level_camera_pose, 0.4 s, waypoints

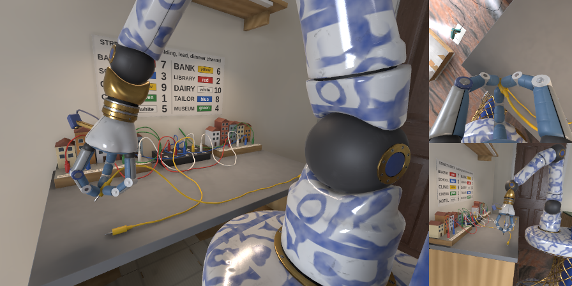R -212 195 349, -26 96 -10, 62 25 74, 8, tips 0 -11 139, 11 4 132, -12 4 132. Base. Camera 279, 1 25 97, 100 -4 0
R447549337474596490562525574008t500500500i500500500m500500500 B500500500

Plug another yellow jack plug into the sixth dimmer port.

R449537364473596499525508596000t500504498i484494487m516496489
